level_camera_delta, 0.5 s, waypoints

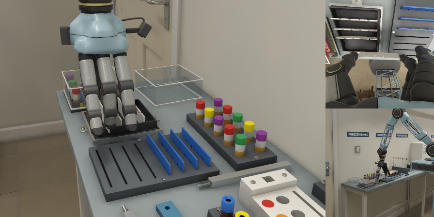R -116 283 660, 0 100 -2, 35 -2 -94, 118, tips 0 -73 176, 30 102 173, 0 68 178, -30 106 172. Camera 370, 1 41 91, 100 -1 0

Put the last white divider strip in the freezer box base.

R490502569500500500485t500506501i500498501m500492501r500505497
